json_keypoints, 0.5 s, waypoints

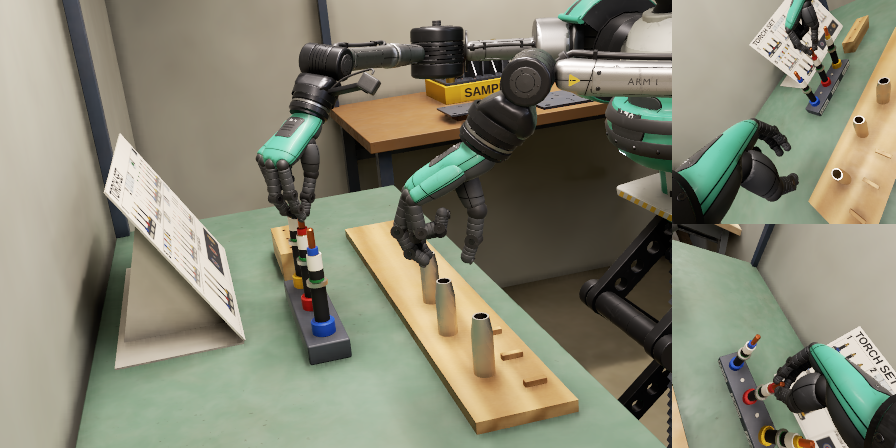R 647 0 169, -1 0 -100, 83 55 -1, 0, tips 15 40 124, 24 54 126, 6 53 125, -9 40 59, -21 40 53. L 523 288 180, 0 1 -100, -87 50 1, 34, tips 15 -22 124, 24 -71 125, 6 -71 125, -10 -40 66, -21 -39 59. Base. Camera 775 1106 519, -15 -93 -32, -97 20 -12
{"right": {"points": [647.8, 0.5, 289.0, 638.2, -5.6, 169.1, 654.9, 5.5, 168.9], "thumb": [14.6, 39.8, 123.9], "index": [23.9, 54.5, 125.6], "middle": [6.1, 52.7, 124.8], "ring": [-9.5, 40.4, 59.2], "little": [-21.2, 40.1, 53.1]}, "left": {"points": [523.1, 287.6, 299.9, 499.4, 301.9, 180.0, 546.3, 275.1, 179.7], "thumb": [15.3, -22.4, 124.3], "index": [23.6, -71.5, 125.3], "middle": [6.4, -71.3, 125.1], "ring": [-9.8, -40.1, 65.8], "little": [-21.2, -38.9, 59.1]}, "base": [0.0, 0.0, 0.000]}

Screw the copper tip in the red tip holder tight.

{"right": {"points": [648.3, 2.5, 288.4, 638.4, 6.6, 168.4, 656.6, -1.7, 168.3], "thumb": [16.7, 52.4, 119.2], "index": [21.9, 46.8, 122.7], "middle": [6.0, 47.7, 121.7], "ring": [-10.3, 42.3, 56.1], "little": [-21.1, 41.0, 51.7]}, "left": {"points": [523.5, 287.7, 299.5, 499.7, 302.1, 179.7, 546.7, 275.3, 179.4], "thumb": [15.4, -22.2, 124.3], "middle": [6.4, -71.4, 125.1], "ring": [-9.6, -40.7, 65.3], "little": [-21.5, -38.9, 58.6]}}
